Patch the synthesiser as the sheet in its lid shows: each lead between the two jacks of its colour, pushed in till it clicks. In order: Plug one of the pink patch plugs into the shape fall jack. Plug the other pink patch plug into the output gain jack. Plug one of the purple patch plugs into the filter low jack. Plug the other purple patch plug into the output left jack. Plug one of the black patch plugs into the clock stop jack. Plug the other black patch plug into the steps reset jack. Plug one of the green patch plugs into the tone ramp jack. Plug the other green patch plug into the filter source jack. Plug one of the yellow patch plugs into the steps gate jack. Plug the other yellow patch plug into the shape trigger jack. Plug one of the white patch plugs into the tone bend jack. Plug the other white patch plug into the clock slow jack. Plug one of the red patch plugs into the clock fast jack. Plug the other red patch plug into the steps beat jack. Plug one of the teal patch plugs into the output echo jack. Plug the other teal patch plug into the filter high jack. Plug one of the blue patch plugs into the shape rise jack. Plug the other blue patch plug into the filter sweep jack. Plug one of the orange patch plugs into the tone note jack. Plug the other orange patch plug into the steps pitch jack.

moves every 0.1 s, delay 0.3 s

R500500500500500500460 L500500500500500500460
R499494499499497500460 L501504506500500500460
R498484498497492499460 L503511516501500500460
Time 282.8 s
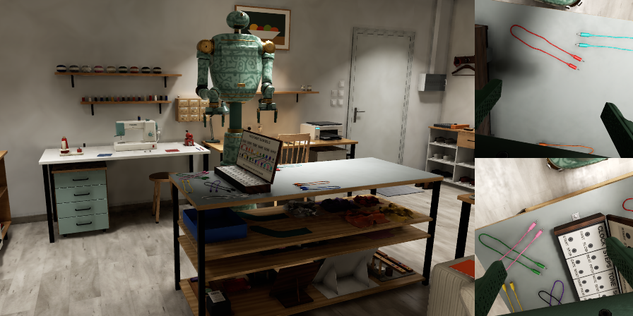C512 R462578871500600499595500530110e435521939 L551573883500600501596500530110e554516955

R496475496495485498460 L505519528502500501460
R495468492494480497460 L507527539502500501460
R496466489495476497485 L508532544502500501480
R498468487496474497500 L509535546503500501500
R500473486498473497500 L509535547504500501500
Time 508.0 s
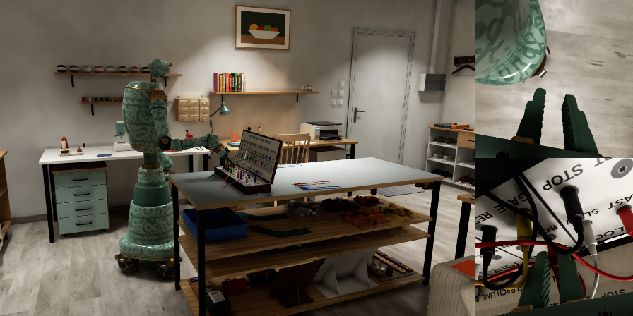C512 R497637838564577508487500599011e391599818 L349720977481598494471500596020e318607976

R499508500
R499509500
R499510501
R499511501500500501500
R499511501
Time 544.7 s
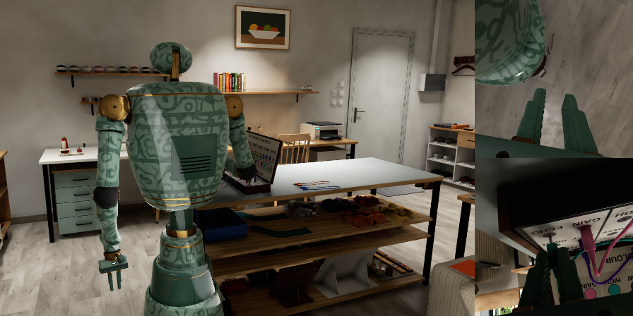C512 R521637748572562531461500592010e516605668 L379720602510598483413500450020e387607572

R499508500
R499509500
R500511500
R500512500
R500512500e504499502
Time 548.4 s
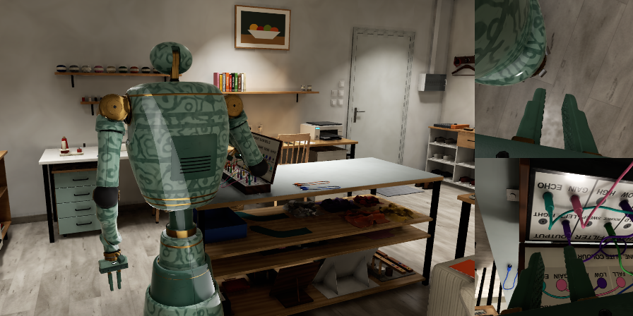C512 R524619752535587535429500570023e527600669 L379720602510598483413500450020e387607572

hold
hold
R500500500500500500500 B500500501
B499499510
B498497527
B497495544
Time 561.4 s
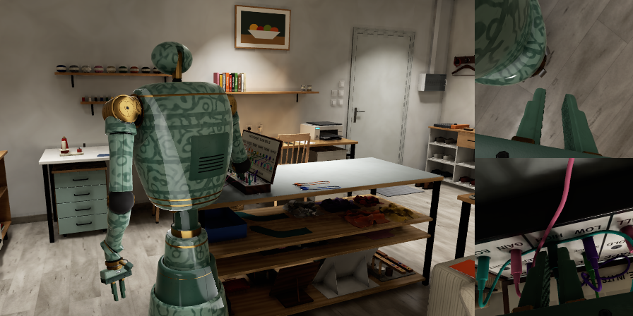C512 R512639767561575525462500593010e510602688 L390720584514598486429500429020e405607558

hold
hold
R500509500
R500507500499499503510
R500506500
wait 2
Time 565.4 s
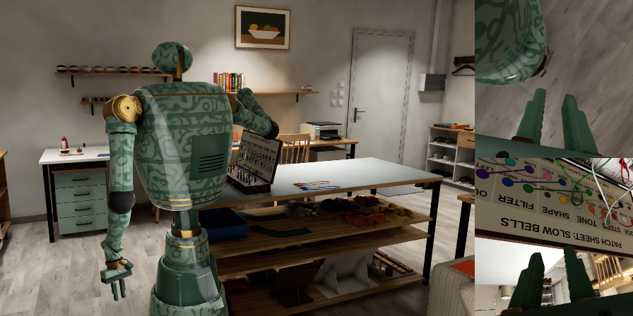C512 R529565787529581552413500549023e545563708 L390720585514598486429500429020e405607558

B492486503
B491483503
B490481504
B488478504
B487476505
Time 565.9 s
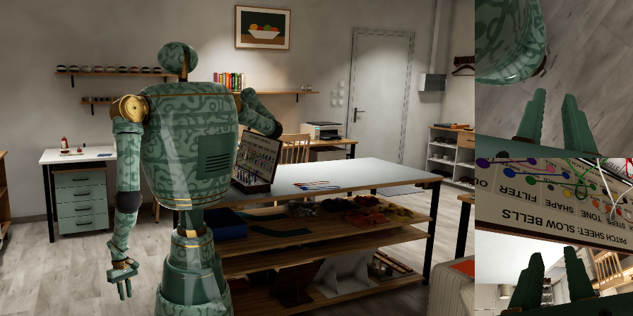C512 R535565789528581552412500548023e551563711 L398720586514598486430500429020e413607560

B486474505
B484472505
B483470506
R501500499 B483468506
B482467506
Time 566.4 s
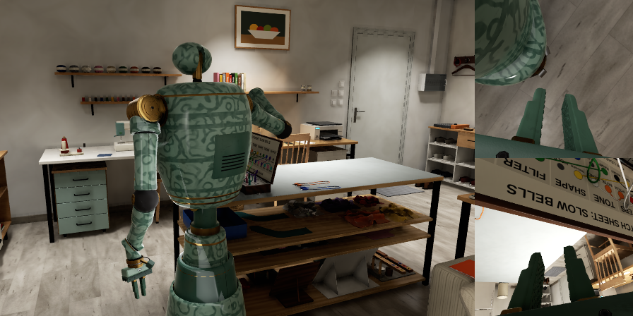C512 R547565795527581552411500546023e564563717 L413720590514598486431500427020e429607563

B482465507
B481464507
B480464507
B480463507
B480462507
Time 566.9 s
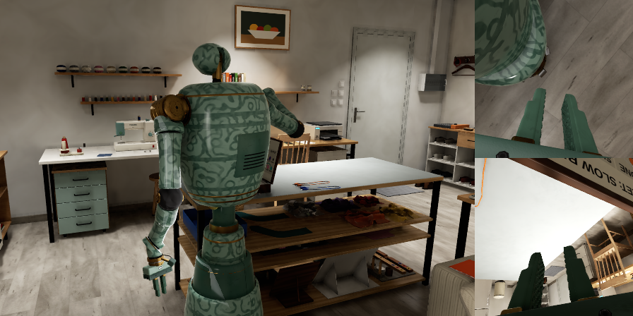C512 R562565804526581553410500544023e582563726 L434720595515598487433500426020e451607569

B480462507
B479462508
B479462508
B480463507
B481464507
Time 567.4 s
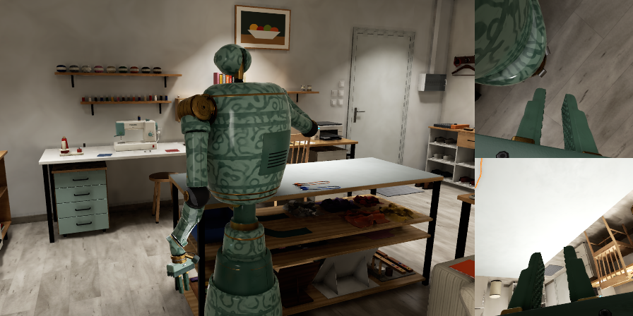C512 R580566814524581554409500541023e601563736 L457720601515598487435500424020e474607576

B481465507
B481465507
B482467506
B483468506
B484470506
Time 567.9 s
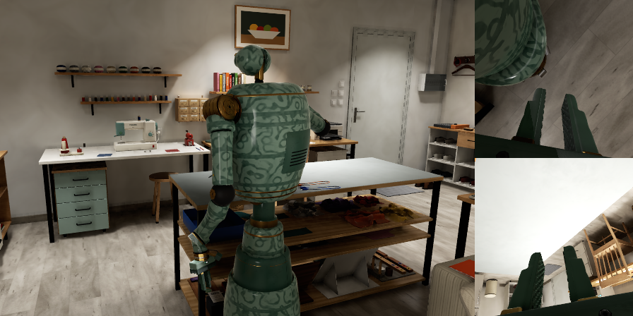C512 R596565824523581554408500539023e619563747 L479720608515598488437500422020e497607583

B485472505
B486474505
B487476505
B488478504
B489481503
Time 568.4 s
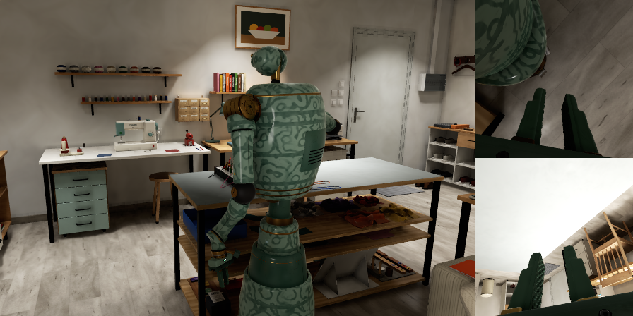C512 R609566832522581555407500537023e634563756 L497720614515598488439500421020e515607589

B491484503
B493486503
B494489502
B495492502
B497494501
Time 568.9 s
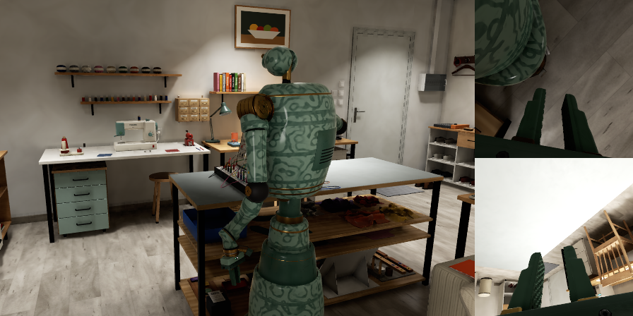C512 R617565837521581555407500536023e643563761 L508720618516598488440500420020e527607594

hold
hold
hold
hold
hold
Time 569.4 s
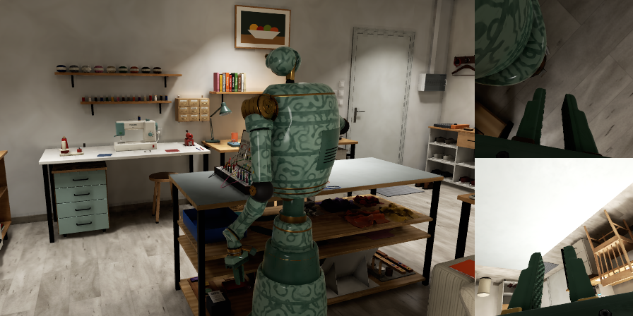C512 R619566839521581555406500535023e645563763 L511720619516598488440500420020e530607595

hold
hold
hold
R501513496495503502500
R502528493490507505500
R503542488484512508500
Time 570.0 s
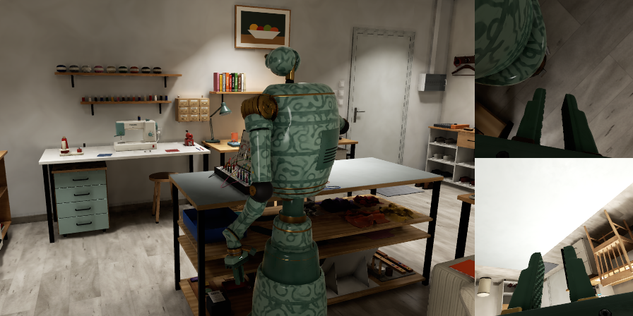C512 R619566839521581555406500535023e645563763 L510720619516598488440500420020e530607595

R504552483480515510500
R504554478479515512500
R503552474480516515500
R503548469481516516500e503514486
R503544464482516517500e504518482
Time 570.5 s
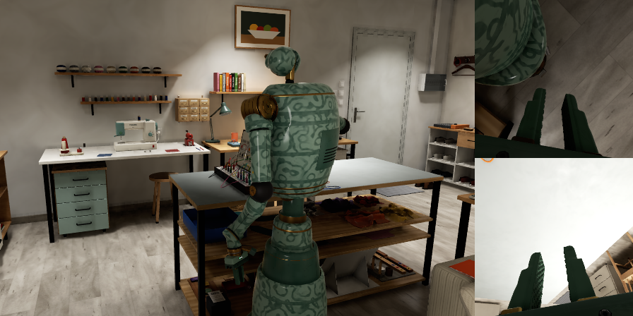C512 R620586833517595528415500552023e647564761 L510720619516598488440500420020e530607595

R502538458483516518500e508518474
R501534452483516518500e511518467
R499531448485517519500e510520461
R496530447486517521500e507523455
R493530449488516522500e500526453
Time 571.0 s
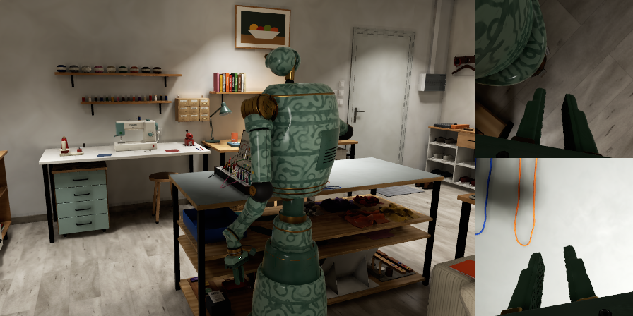C512 R622611813489599491435499576023e651573749 L510720619516598488440500420020e529607595

R490532452489516522500e492529452
R486534455490516522500e484530452
R485534459492516521500e478528455
R486528468494513517500e478522465
R489520478496509512500
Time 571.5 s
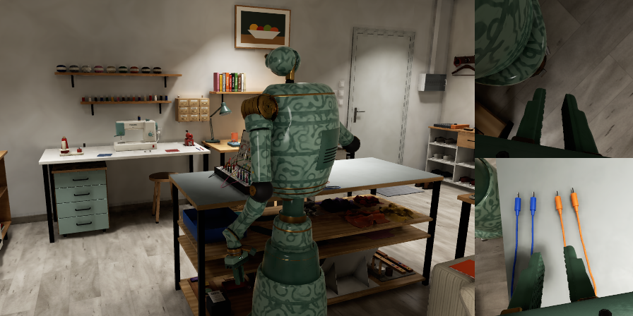C512 R619628786446582478462499592023e649588722 L511720619516598488440500420020e530607595

R494510489498504507500
R499503496500501502500
hold
hold
hold
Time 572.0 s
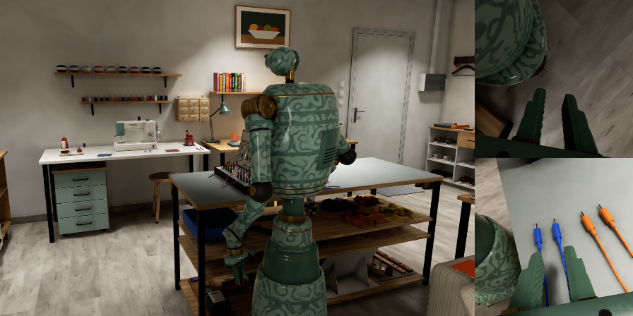C512 R614640773425564484479500598023e642595711 L510720619516598488440500420020e530607595

hold
hold
R500499501
hold
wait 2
R494503499
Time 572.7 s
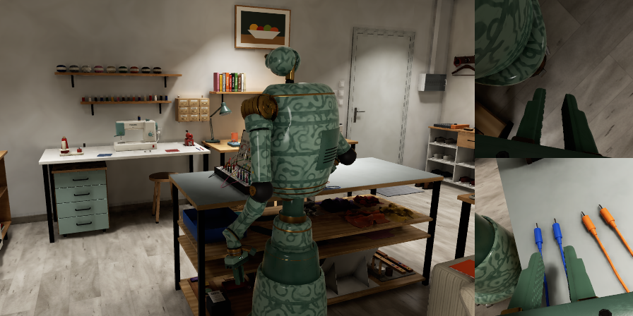C512 R614639773425564484479500598023e642595711 L510720619516598488440500420020e530607595

R483508498500499500500
R474513497500498500500
R469517497500498500500
R473520496
R483520497500499500500
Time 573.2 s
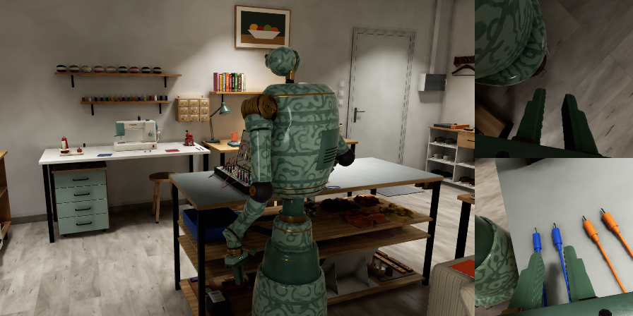C512 R607643772425564483477500597023e638597710 L510720619516598488440500420020e530607595

R491517498
R495513499
R498508499500500500477
hold
hold
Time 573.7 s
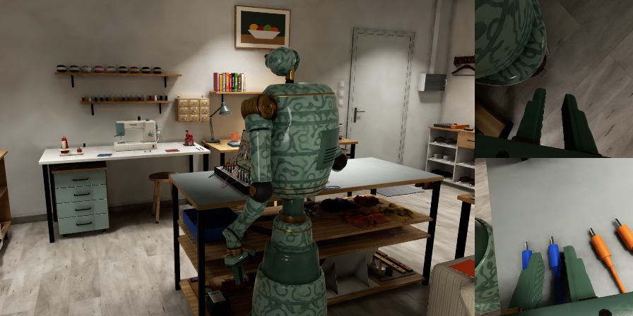C512 R598653771426564481476500597023e630602711 L510720619516598488440500420020e530607595

R500501499
hold
hold
R498489502499501501500
R494476507499502503500
R486462519498505507500e509495509
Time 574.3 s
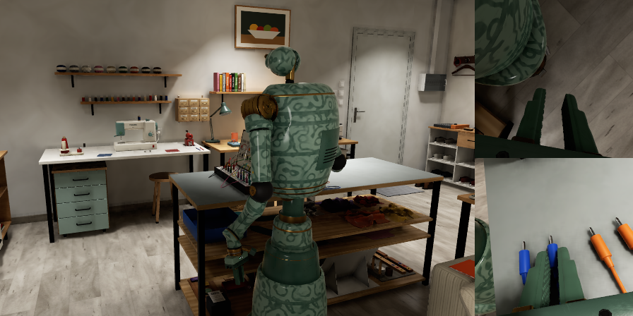C512 R598653771425564482476500597010e630602711 L510720619516598488440500420020e530607595

R479453530497508512500e506496517
R474449536498509515500e501498521
R472449539499510517500e495501522
R470450541499510518500e489503523
R469451542499511518500e483505524
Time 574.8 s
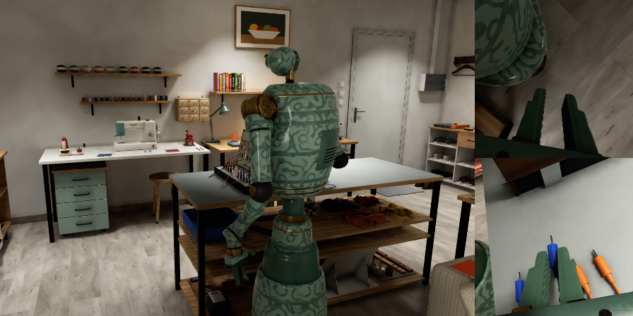C512 R591635781417553486484501599010e634600717 L510720619516598488440500420020e529607595

R469452543500511518500e476506523
R469452543501511518500e471507523
R470452542502512517500e468506523
R473450542502512517500e467504522
R479447541503512516500e468500523
